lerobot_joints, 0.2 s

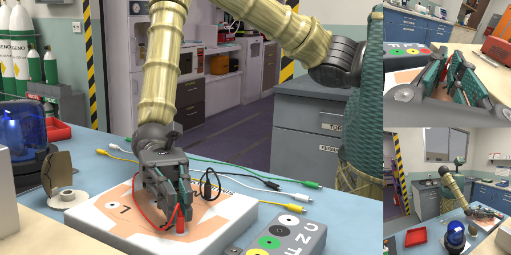R joints 131 35 11 105 96 -52 17, 855 -214 83, 64 77 -6, 77 -64 0, 12. Torso joints 526. Base. Camera 1273 104 360, -78 -55 -29, -58 82 0
{"j1.pos": 130.6, "j2.pos": 34.6, "j3.pos": 10.5, "j4.pos": 104.6, "j5.pos": 96.4, "j6.pos": -52.0, "j7.pos": 16.5, "grip.pos": 10, "t1.pos": 525.9, "forward.pos": 0.0, "left.pos": 0.0, "turn_left.pos": 0.0}

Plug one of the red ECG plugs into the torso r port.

{"j1.pos": 130.6, "j2.pos": 34.6, "j3.pos": 10.5, "j4.pos": 104.6, "j5.pos": 96.3, "j6.pos": -52.1, "j7.pos": 16.2, "grip.pos": 0, "t1.pos": 526.3, "forward.pos": 0.0, "left.pos": 0.0, "turn_left.pos": 0.0}
